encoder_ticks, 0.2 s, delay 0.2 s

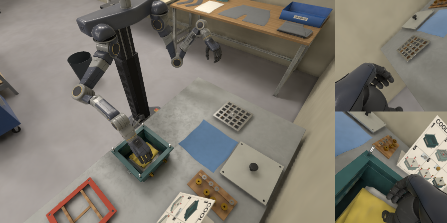R joints 70 64 -84 71 63 -48 1, 576 -435 74, 4 0 -100, 100 0 4, 23, tips 15 27 125, 21 66 125, 4 66 125, -13 66 122, -27 68 109. L joints 23 27 17 117 27 -109 -33, 440 339 201, 14 -2 -99, -98 17 -14, 55, tips 15 -12 124, 21 -81 126, 4 -81 126, -13 -82 122, -28 -85 109. Torso joints 647. Base. Camera 976 -631 916, -47 44 -76, 73 68 -5
2846,2781,1089,2859,2770,1505,2054,23,15,27,125,21,66,125,4,66,125,-13,66,122,-27,68,109,2309,2355,2240,3381,2353,806,1669,55,15,-12,124,21,-81,126,4,-81,126,-13,-82,122,-28,-85,109,647,0,0,2048

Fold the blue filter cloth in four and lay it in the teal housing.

2846,2782,1090,2863,2771,1500,2056,23,15,28,124,21,66,125,4,66,125,-13,66,122,-27,67,109,2309,2355,2240,3381,2353,806,1669,55,15,-12,124,21,-82,126,4,-81,125,-13,-82,122,-27,-85,109,646,0,0,2048
